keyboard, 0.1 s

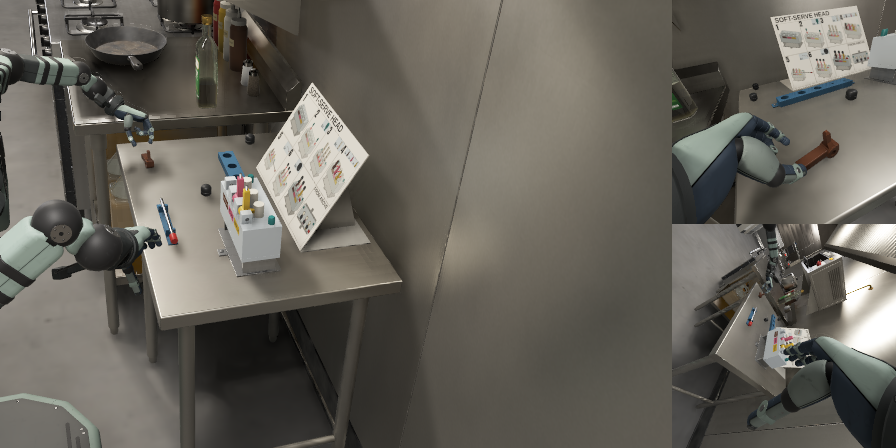R -256 820 1035, 25 93 27, -4 -27 96, 81, tips 13 -10 103, 18 89 104, 3 90 105, -11 90 102. L -453 1055 1909, 30 76 -57, -92 8 -38, 20, tips 12 -17 105, 13 -62 105, 5 -36 62, -8 -34 56. Base. Camera 1954, 6 56 83, 99 -10 0

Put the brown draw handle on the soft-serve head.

L> f2 k1 q2 j1 x1
